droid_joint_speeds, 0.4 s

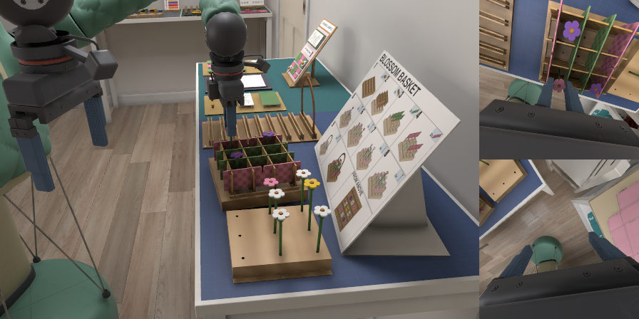R joints -21 131 29 114 126 -77 38, 646 -362 266, 0 0 -100, 0 -100 0, 110. L joints 120 30 -116 106 112 -74 93, 731 55 129, 0 0 -100, 45 -89 0, 22. Torso joints 487. Camera 985 -756 516, -24 84 -48, 96 26 -3

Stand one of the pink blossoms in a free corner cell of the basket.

[0.00, 0.00, 0.00, 0.00, 0.00, 0.00, 0.00, 0.00, -0.03, -0.02, -0.05, 0.01, -0.03, 0.07, 0.01, 0.80, -0.001]
